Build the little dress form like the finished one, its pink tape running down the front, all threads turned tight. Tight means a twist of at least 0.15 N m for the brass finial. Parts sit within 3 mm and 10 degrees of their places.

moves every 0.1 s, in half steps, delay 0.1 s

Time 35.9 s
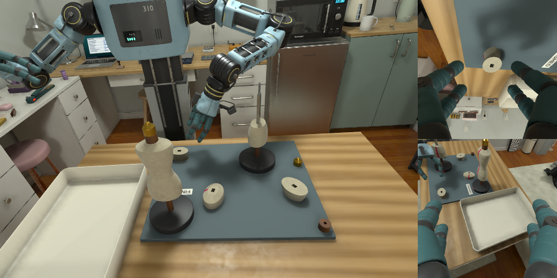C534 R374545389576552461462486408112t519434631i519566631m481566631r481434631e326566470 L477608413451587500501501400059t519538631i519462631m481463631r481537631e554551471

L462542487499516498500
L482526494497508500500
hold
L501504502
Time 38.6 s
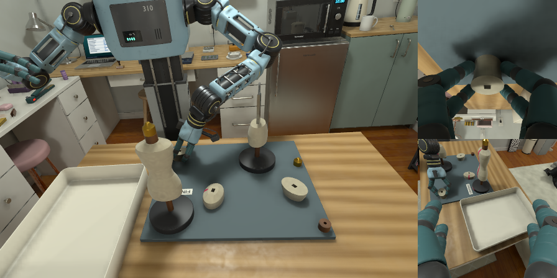C534 R374545389576552461462486408112t519434631i519566631m481566631r481434631e326566470 L465626411452587506488500401030t518523630i519477630m481476631r481524631e543562461

Lt500491497i500516495m500518494r500482494
Lt500492498i500514496m500516495r500484495
L501498502t500490497i500517494m500519493r500481493
L506480501500496500500t500494499i500510497m500513496r500487496
L513456497500492500500
L529432495500484500500
L545416492500476500500
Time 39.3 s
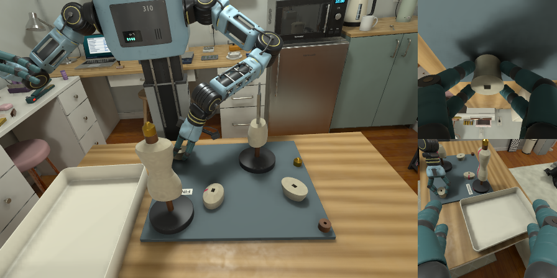C534 R374545389576552461462486408112t519434631i519566631m481566631r481434631e326566470 L465623410452587506490501401030t519523630i519477630m481476631r481525631e544561462

L561406492500468500500t500492497i500512496m500515495r500484495
L571402492500464500500t500491497i500514495m500517494r500482494
L576402495500462500500t500490497i500516495m500519494r500480494
L577402500500464500500
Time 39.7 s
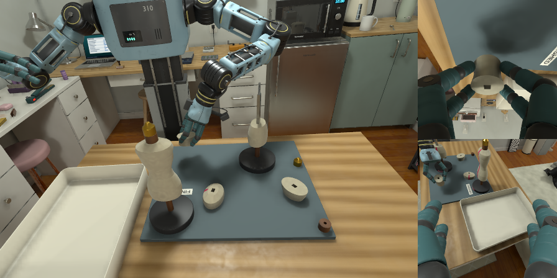C534 R374545389576552461462486408112t519434631i519566631m481566631r481434631e326566470 L475607408452588497507500400029t519523630i519477630m481476631r481524631e552552467

L578402504500464500500
L577400507500464500500
L576400508503464500500
L574400509503464500500
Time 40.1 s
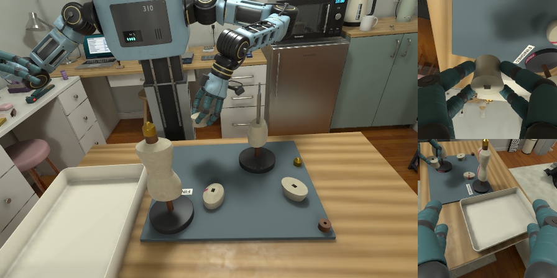C534 R374545389576552461462486408112t519434631i519566631m481566631r481434631e326566470 L488589408454588486529500404029t519523630i519477630m481476631r481524631e560541477

L574400509503462500500
L576400508500462500500
L579402506500458500500
L582406500500454500500
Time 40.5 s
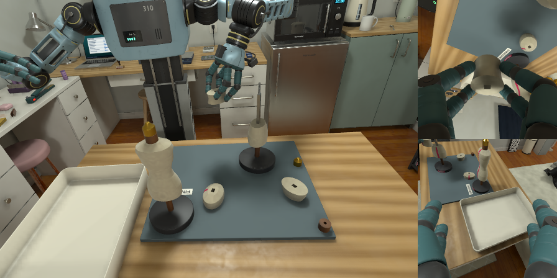C534 R374545389576552461462486408112t519434631i519566631m481566631r481434631e326566470 L502571409459588476550500413029t519523630i519477630m481476631r481524631e563530488

L586418489500448500500
L586432479500446500500
L579458470500446500500
L566482465500450500500
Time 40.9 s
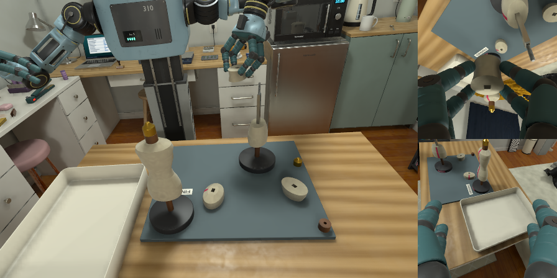C534 R374545389576552461462486408112t519434631i519566631m481566631r481434631e326566470 L516556407467588465573500432029t519523630i519477630m481476631r481524631e564523496

L551508464498458501500
L537522470498468501500
L522522482
L508512494500492500500
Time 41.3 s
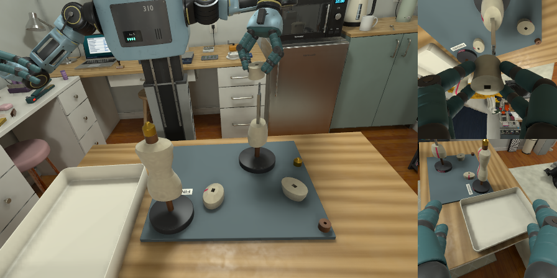C534 R374545389576552461462486408112t519434631i519566631m481566631r481434631e326566470 L527555401477588458589501454029t519523630i519477630m481476631r481524631e564524495

Lt500495499i500510497m500513496r500487496
hold
L500502503499500498500
L500502503
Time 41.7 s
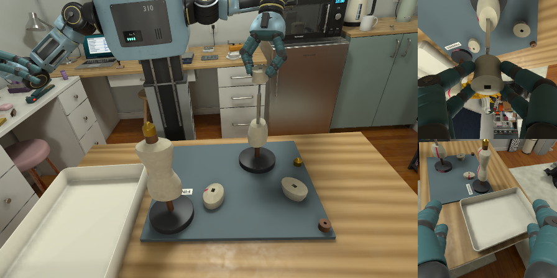C534 R374545389576552461462486408112t519434631i519566631m481566631r481434631e326566470 L528556400478588457590501457030t519523630i519477630m481476631r481525631e564524495

hold
hold
L498504504
L498506504502500499500
L498510504
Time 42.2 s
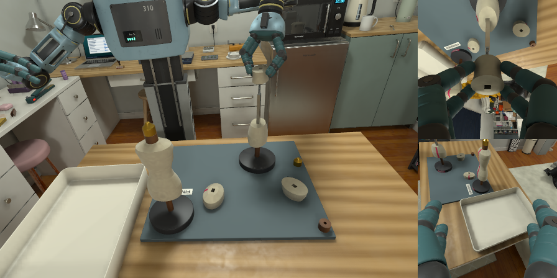C534 R374545389576552461462486408112t519434631i519566631m481566631r481434631e326566470 L528556400479588457590501457030t519523630i519477630m481476631r481525631e564524495

L498514504
L500516503
L500516503
L500514503
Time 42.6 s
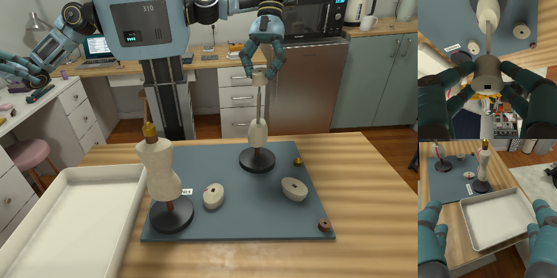C534 R374545389576552461462486408112t519434631i519566631m481566631r481434631e326566470 L528558400479588457590501457030t519523630i519477630m481476631r481525631e564524495

L500514503
L500516503
L500516503
L500514503
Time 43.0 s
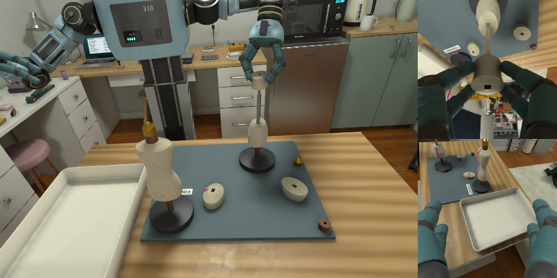C534 R374545389576552461462486408112t519434631i519566631m481566631r481434631e326566470 L528561400479588457590501457030t519523630i519477630m481476631r481525631e564524495

L500514503
L500516503
L500516503
L500514503
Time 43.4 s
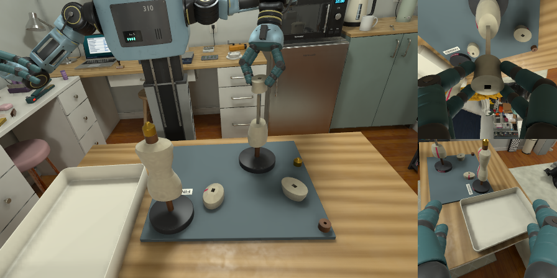C534 R374545389576552461462486408112t519434631i519566631m481566631r481434631e326566470 L528563400479588457590501457030t519523630i519477630m481476631r481525631e564524496

L500514503
L500516503
L500516503
L500514503
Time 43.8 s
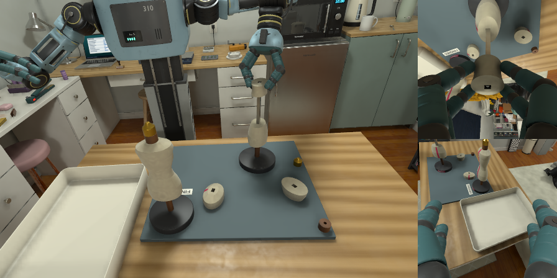C534 R374545389576552461462486408112t519434631i519566631m481566631r481434631e326566470 L528566400479588457590501457030t519523630i519477630m481476631r481525631e564524496

L500514503
Li501510497m501512496r501486495
hold
hold
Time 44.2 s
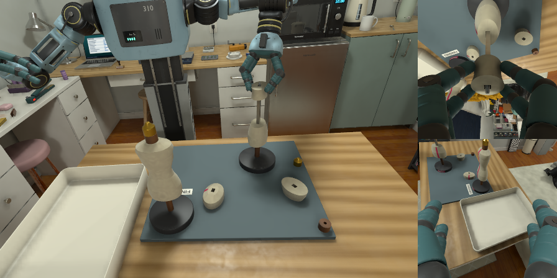C534 R374545389576552461462486408112t519434631i519566631m481566631r481434631e326566470 L528568400479588457590500457030t519523630i519477630m481476631r481525631e564524496

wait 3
L498502504i501510497m501513496r501486496
hold
Li501510497m501513496r501486496
Li501510497m501513496r501486496
Li501510497m501512496r501486496
Li501510497m501512496r501486496
L498504504t499493498i501511497m501513496r501485496
L498518504t499492498i501513496m501516495r501483495
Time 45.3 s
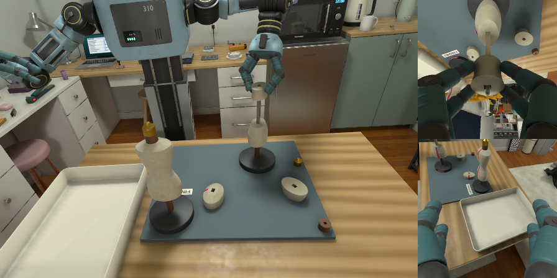C534 R374545389576552461462486408112t519434631i519566631m481566631r481434631e326566470 L528568400479588457590500457030t519523630i519477630m481476630r481525630e564523496

L498538504t499491497i501515495m501518494r501481494
L497556503t500490497i501516495m501518494r501480493
L498566501i501515495m501518494r501480493
L500568503i501515495m501518494r501480493
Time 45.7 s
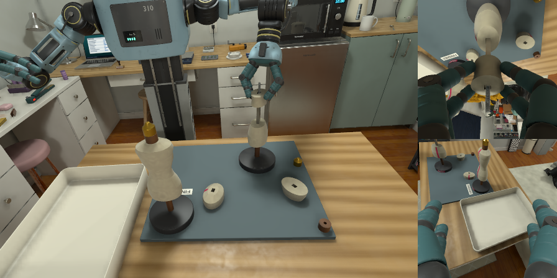C534 R374545389576552461462486408112t519434631i519566631m481566631r481434631e326566470 L528574400479588457590500457029t518523630i519478630m481476630r481525630e564524496

L498564504i501515495m501518494r501480493
L498554504i501515495m501518494r501480493
L498546504i501515495m501518494r501480493
L500536503i501515495m501518494r501480493
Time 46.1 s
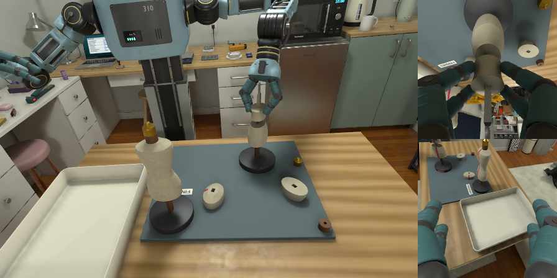C534 R374545389576552461462486408112t519434631i519566631m481566631r481434631e326566470 L528585400479588457590501457029t518523630i519478630m481476630r481524630e564525495

L500526503t500493498i501512497m501514496r501485496
L498516504t500498499i500504499m500505499r500495499
L498510504t500501500i500499500m500499500r500501500
Lt500503500i500497500m500497500r500503500
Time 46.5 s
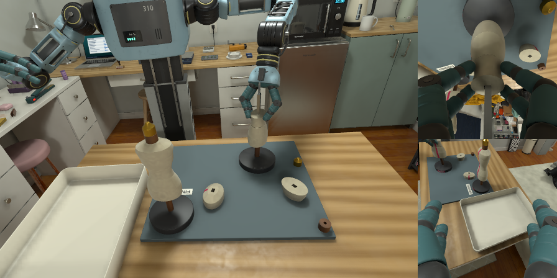C534 R374545389576552461462486408112t519434631i519566631m481566631r481434631e326566470 L528589400479588457590501457030t519524630i519477630m481476630r481525631e564526495

Lt500504500i500495500m500495500r500504500
L498504501t500514500i500484500m500485500r500513500
Li500486500m500488500r500514500
Lt500509501i500490501r500509501
